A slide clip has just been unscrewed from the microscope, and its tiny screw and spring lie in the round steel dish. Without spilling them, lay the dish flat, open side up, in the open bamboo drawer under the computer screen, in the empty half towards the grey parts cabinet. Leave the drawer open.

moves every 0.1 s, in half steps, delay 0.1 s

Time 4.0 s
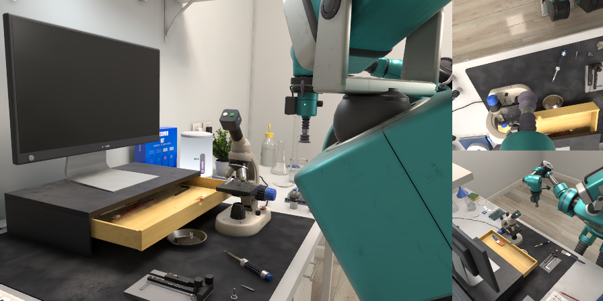C509 R541520418500600500459500409040e609490424

hold
R500496500e496508509
R500484500e490516524
R500470500e484514532
R502458499501500502500e480508534
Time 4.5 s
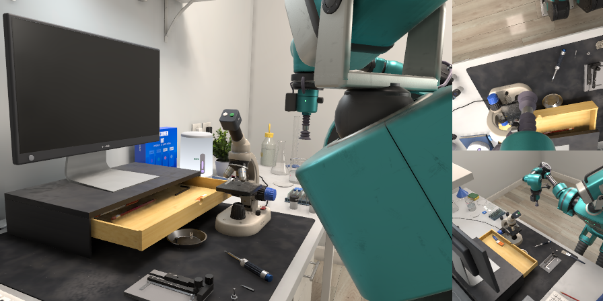C509 R541518418500600500459500409040e608492426

R502450499e480496530
R500452500e481484522
R500456500e481482520
R500456500e480482518
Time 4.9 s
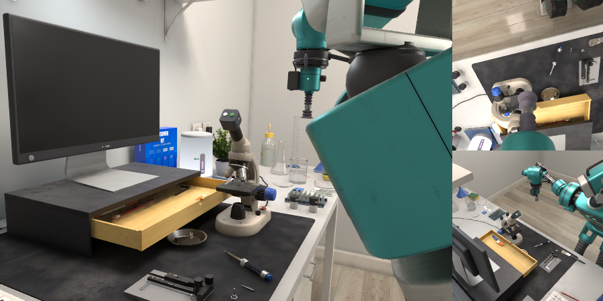C509 R541507418499600500459500409040e604491433

R500460500e485480513
R500464500e486482512
R500466500e488480511
R500464500e494470506
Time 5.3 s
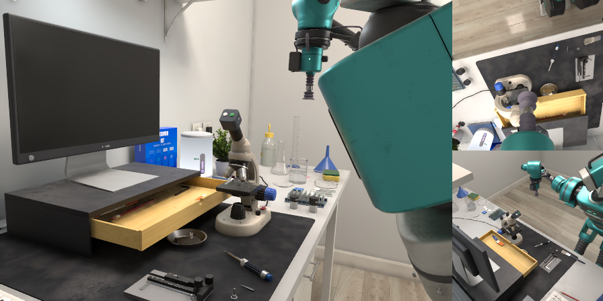C509 R541498418499600500459500409040e600487436

R500464500e499464503
R500466500e501462502
R498478501e503464498
R496494500499500498500e502480499
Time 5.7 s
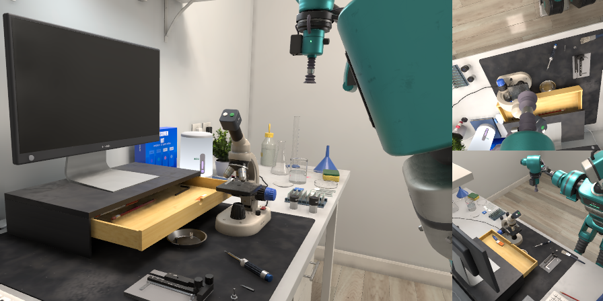C509 R541490418499600500459500409040e600479437

hold
hold
hold
hold
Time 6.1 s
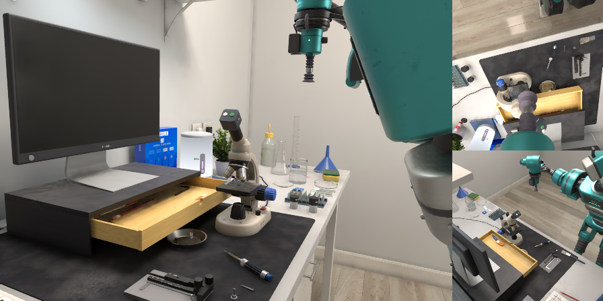C509 R540491418500600500459500409040e600477437

hold
R500500500
R494502497497504502500
R485506490491510505500
R478510482486516508500
R472512475480520509500
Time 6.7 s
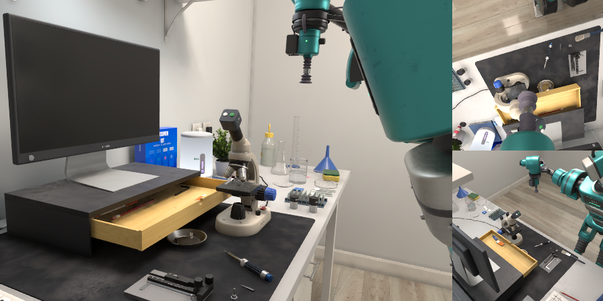C509 R538492416497600496454495411040e599478437

R465512467474526510500
R457512460467534512500
R453510453460540511500
R450506448453544506500
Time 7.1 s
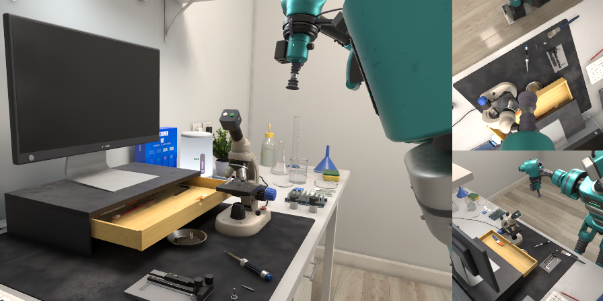C509 R530494409486596476437473427040e597481439

R447500443445550501500
R440496439435556495500
R440488439428560486500e483528510
R438480443422564475500e476530511
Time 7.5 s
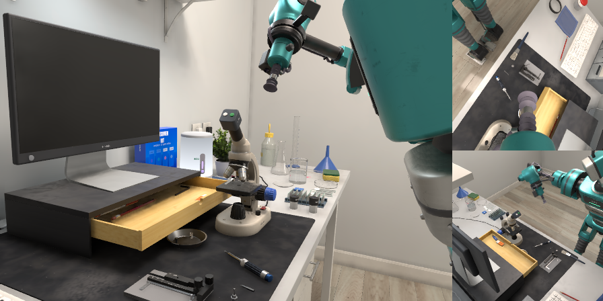C509 R518495396471579446416452475040e593485441

R434474448415564468500e476528507
R433470455408564460500e484528504
R433470467402564449500e483530503
R429472480397562439500e480534502
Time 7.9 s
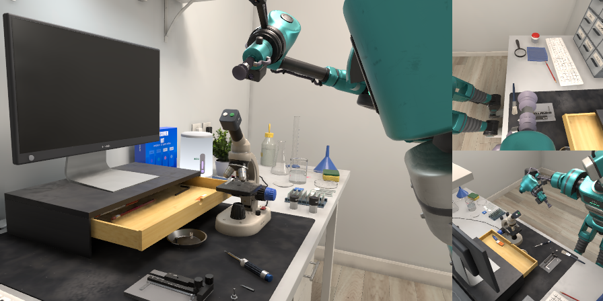C509 R504489386455544422411484542040e588493442

R427478493394556431500e478534501
R425490506392552428500
R427502516390550424500
R429518524388546421500
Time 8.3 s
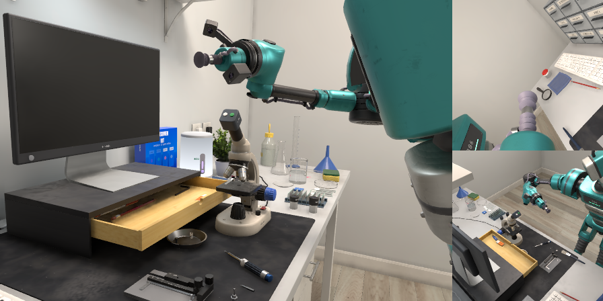C509 R488485385435508425448567552040e583500443

R431534528389544422500
R437550531392542423500
R446564531396540426500
R454576528402538429500e482534492
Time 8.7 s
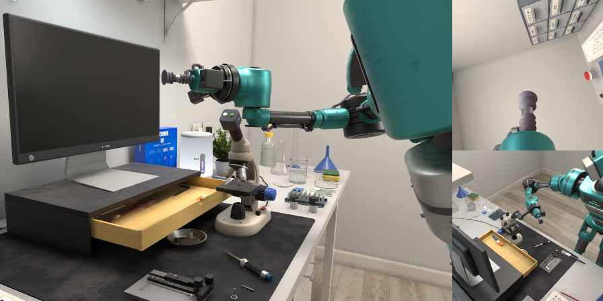C509 R474494392414498448507598484040e578508442

R464586522408538435500e482530492
R475588517415538440500e484526493
R484588512425536444500e486524492
R492586507435534450500e487520493
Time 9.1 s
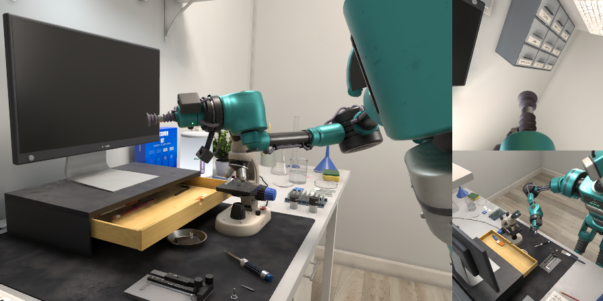C509 R467513396405514471531554422040e574515440

R500580504442534455500e490518494
R505570502451530461500e490516494
R508560498461526467500e492514493
R507550496469522474500e493510495
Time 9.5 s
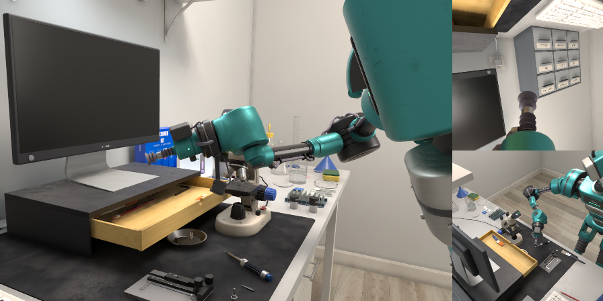C509 R467530397408535484520507402040e572519438

R507538496478516481500
R506526499486512487500
R504512500493506492500
hold
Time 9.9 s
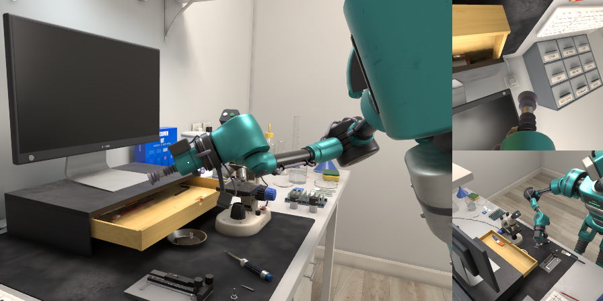C509 R468537396411544489508490401040e571522437

hold
R499504507493508495500
R499510514487518489500
R499514519483524487500
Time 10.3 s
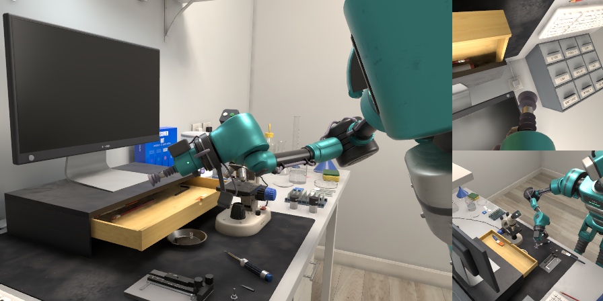C509 R468538397412547491503486401040e571522437

R498516522480526486500
R498518524479528484500
R498516524479528484500
R499516523479528484500
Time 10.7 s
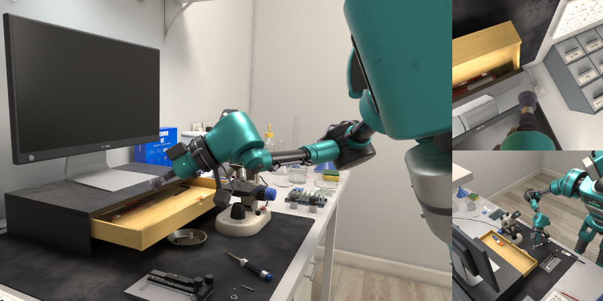C509 R468542402417556500481472406040e569524436

R501516522479528484500
R502516520479526484500e487498501
R504516519481528483500
R507516517481528483500
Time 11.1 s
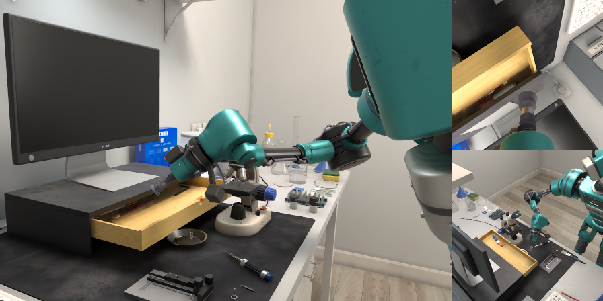C509 R468545407425566507458461418040e567524436

R509516516481528483500
R511516515483530482500
R511516512483530482500
R511514512483530482500
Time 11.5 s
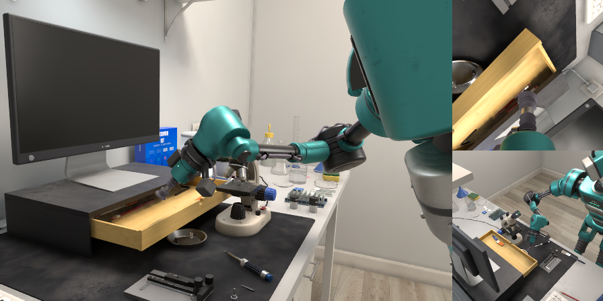C509 R471549410437577512436458435040e564525435

R513514511483528482500
R514514508483528482500
R514512508483530482500
R517510506485530481500e486498499
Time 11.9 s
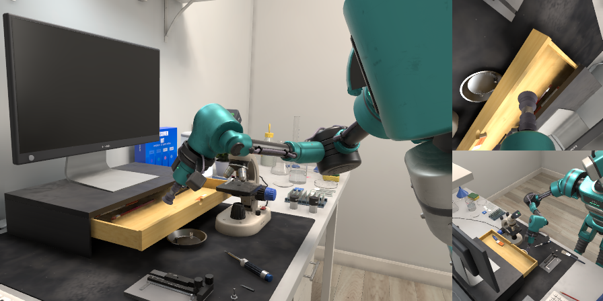C509 R474552412451586514419460457040e562527434

R519510505488530479500
R520510503490528478500
R522510502488528479500
R523510503488530479500
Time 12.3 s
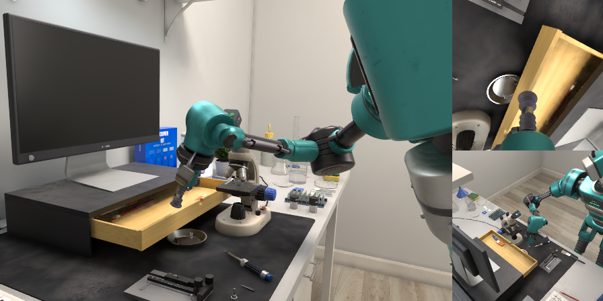C509 R478554413468594514406471480040e558527434

R522512506488530479500
R519516510488530479500
R520524519486530480500
R519540533485530481500
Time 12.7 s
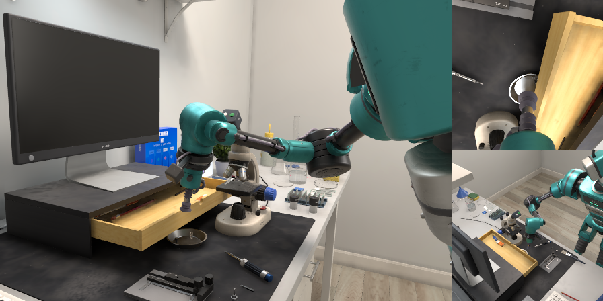C509 R483557415486598510401485505040e556528433

R517552546486528483500
R512548541488524486500
R509536532491518492500
R504518516495510496500
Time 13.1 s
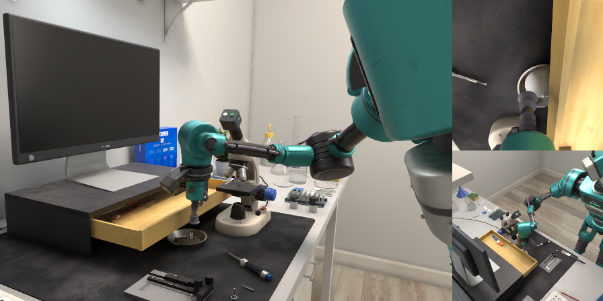C509 R486567424499600501403498526040e558529432

R503506505
hold
hold
R498516508501502502500e503498501
R494534515502504503500e504502500
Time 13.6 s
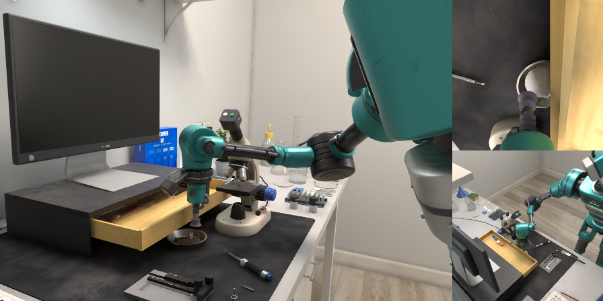C509 R486569425500600500404500528040e558530432

R497538511502504503500
R498532504
R498530501
R500528500
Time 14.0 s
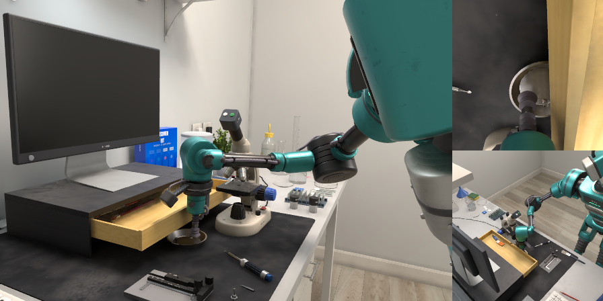C509 R486576427498600501405498531040e559531431

R502516499
hold
R503500498499500498500
R505500497498500497500
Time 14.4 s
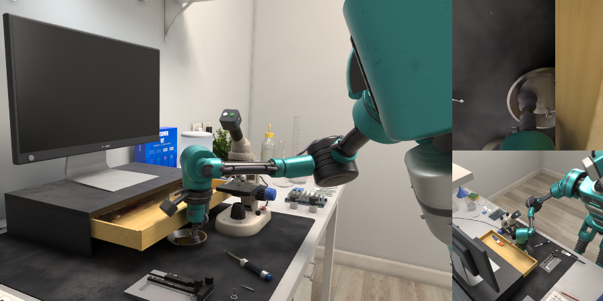C509 R486580427498600501405498531040e559532431

R506500499498500497500
R506500499
R505500497
R505500497
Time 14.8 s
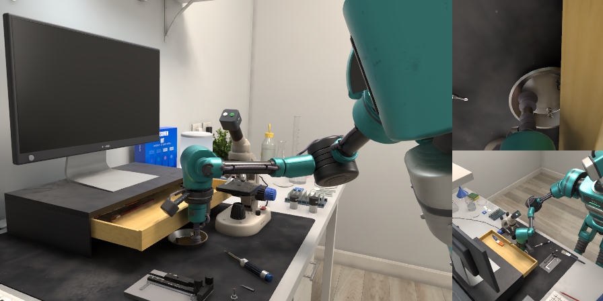C509 R487580427500600500405500531040e560532431

hold
R502500499
R502500499
hold
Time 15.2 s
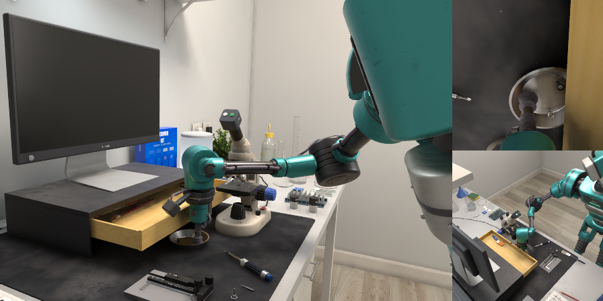C509 R488580426500600500405500531040e560532431

hold
R497502502
R495502503500498500500
R492502502500494500500
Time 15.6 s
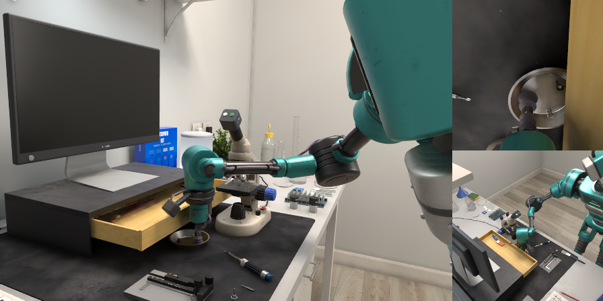C509 R488580426500600500405500530040e560532431

R490504503500494500500
R493506504
hold
R500502500
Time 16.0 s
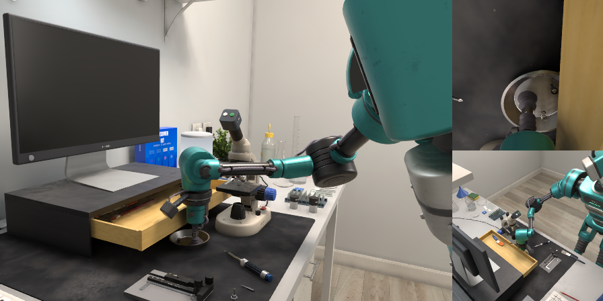C509 R486581427500600500404500527040e559532430

hold
R500502500
R500502500500500500460
hold
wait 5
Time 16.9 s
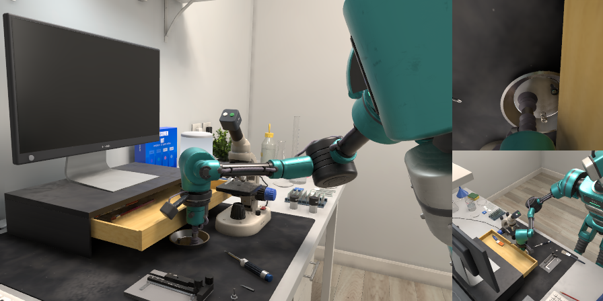C509 R486581427500600500404500527040e558532430

hold
hold
hold
R500498500
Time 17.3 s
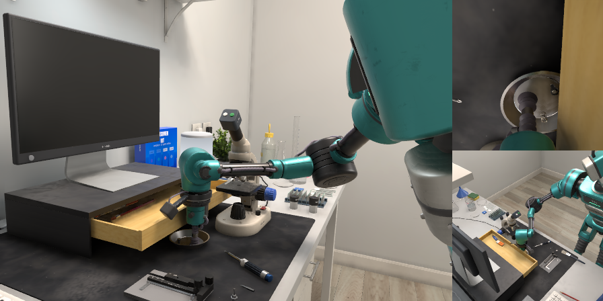C509 R486581427500600500404500527000e558533430

R500494500
R500490500
R502488499
R504488495
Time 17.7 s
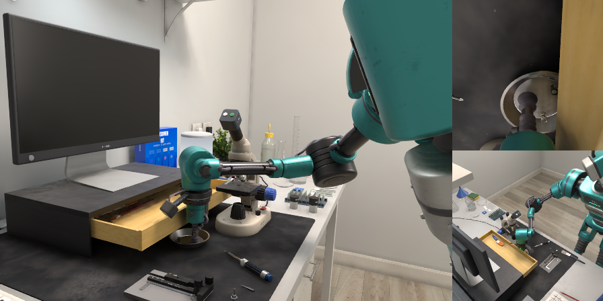C509 R486580427500600500404500527000e558532430

R507488492
R510492485
R514494480
R517498477
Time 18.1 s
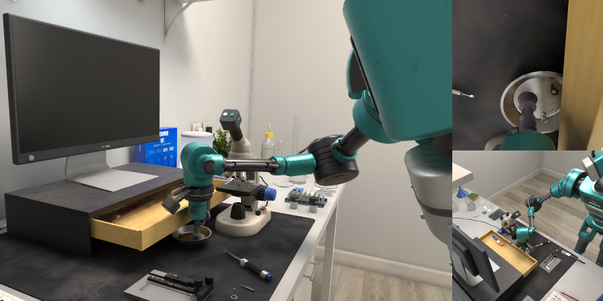C509 R487578425500600500404500527000e560532431

R519498473
R519492473
R516482479
R512472484
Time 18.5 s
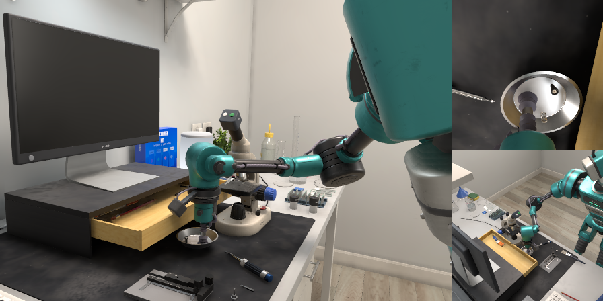C509 R491577419500600500404500527000e563532431

R509464488
R503452494
R502446499
R500448500e493478513
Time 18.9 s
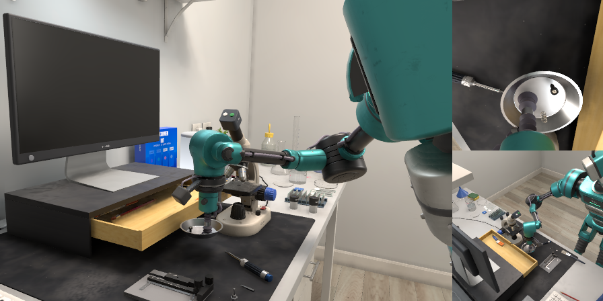C509 R493569417500600500404500527000e564530432

R500458500
R498468501
R500478500
R500488500
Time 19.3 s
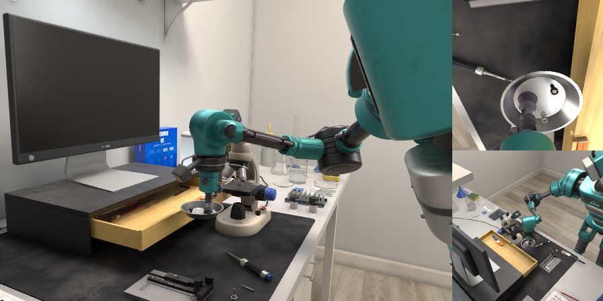C509 R493559417500600500404500527000e563526435

hold
hold
R496500500
R488500500e490492503
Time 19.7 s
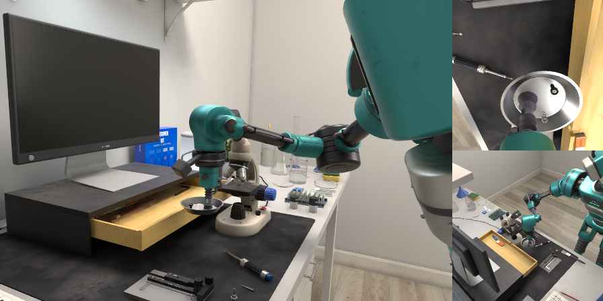C509 R493558417500600500404500527000e562526435

R483500498e484488504
R478500498e480492502
R471500498
R465500499
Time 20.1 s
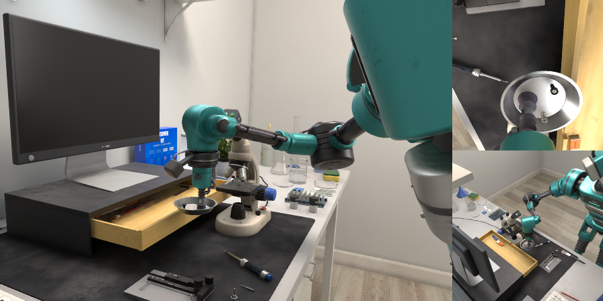C509 R489558417500600500404500528000e559524435

R461500499
R455498498
R450498496
R445500497
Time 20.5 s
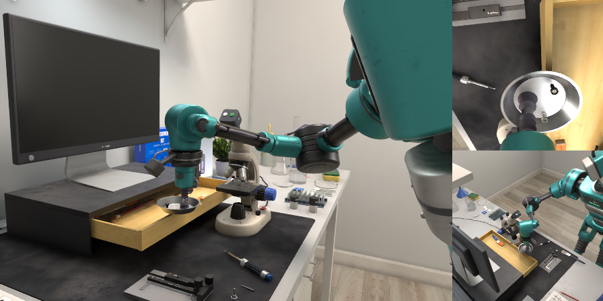C509 R480558416500600500404500527000e551526433

R448500497
R452500497
R460504498
R464510497
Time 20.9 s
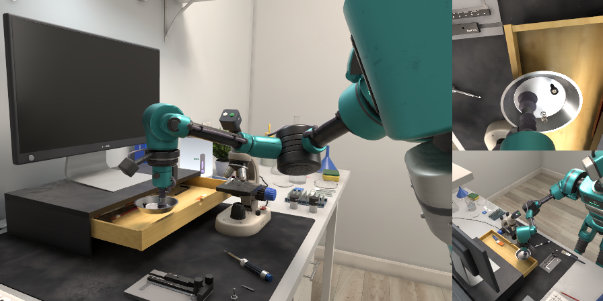C509 R469558416500600500404500527000e540526428

R471518498
R476524498
R483528498
R488530500
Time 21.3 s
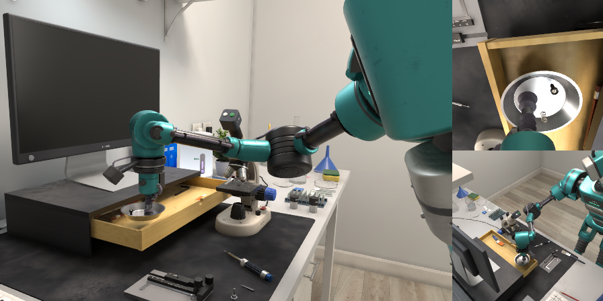C509 R462562415500600500404500527000e534527425

R494526501
R497522499
R500516500
R500510500
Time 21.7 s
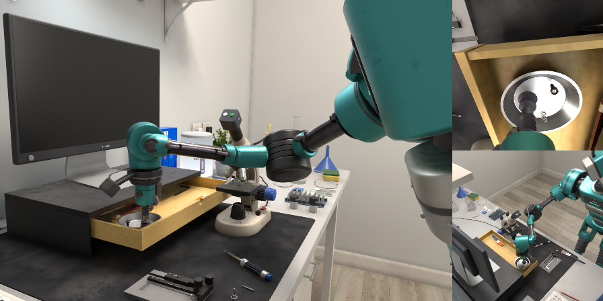C509 R461568415500600500404500527000e533529423

R500506500
R500506500
hold
hold
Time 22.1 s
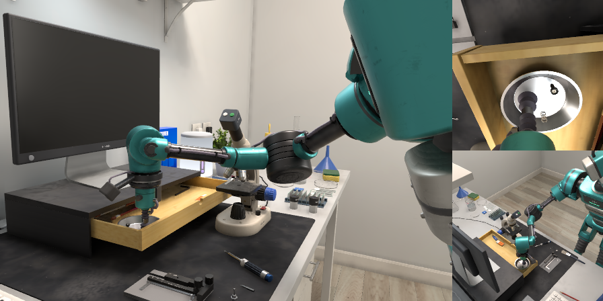C509 R461569415500600500404500527000e533529423

R502502499500500500530
hold
hold
hold
hold
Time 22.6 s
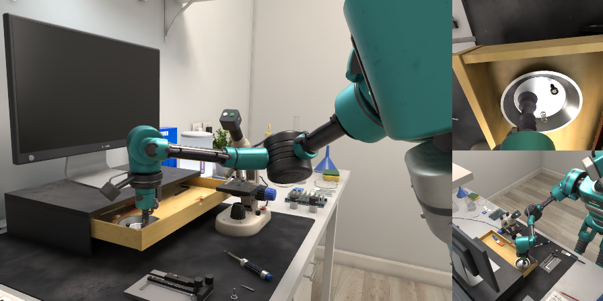C509 R461569415500600500404500527040e533529423

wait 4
R500496500
R500492500
R498480501
R500466500e499484510
